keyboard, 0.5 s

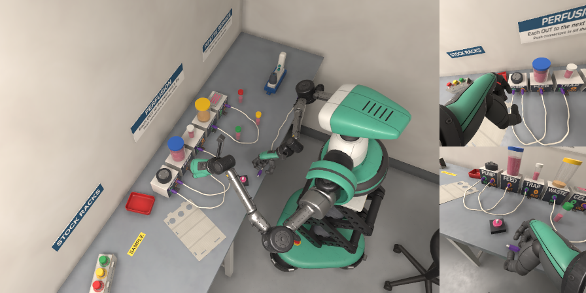R 160 1554 878, -21 89 -40, -88 1 47, 16, tips 17 25 106, 17 69 107, 6 43 74, -10 40 66, -22 39 60. L -113 1333 780, 2 93 36, 100 0 -5, 16, tips 17 -25 107, 17 -69 108, 6 -44 74, -10 -40 66, -21 -39 60. Base. Camera 1594, -2 83 55, 100 3 0

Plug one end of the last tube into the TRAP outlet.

R> a7 f18 w9
